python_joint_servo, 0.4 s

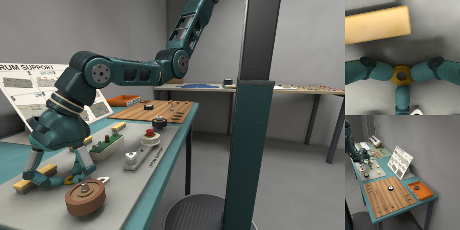R joints -73 32 63 -12 -56 -160, 260 512 0, 0 0 -100, -55 -83 0, 23, tips 0 -21 137, 17 10 136, -16 9 137. Torso joints 743. Base. Camera -49 719 234, 33 -90 -28, -94 -34 -1
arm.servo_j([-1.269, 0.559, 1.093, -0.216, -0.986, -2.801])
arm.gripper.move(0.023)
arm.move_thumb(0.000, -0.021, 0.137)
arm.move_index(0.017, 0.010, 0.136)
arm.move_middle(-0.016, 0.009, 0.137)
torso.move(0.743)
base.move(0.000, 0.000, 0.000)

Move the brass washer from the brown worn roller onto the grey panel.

arm.servo_j([-1.268, 0.560, 1.093, -0.216, -0.986, -2.801])
arm.gripper.move(0.026)
arm.move_thumb(0.000, -0.023, 0.136)
arm.move_index(0.018, 0.011, 0.137)
arm.move_middle(-0.017, 0.010, 0.137)
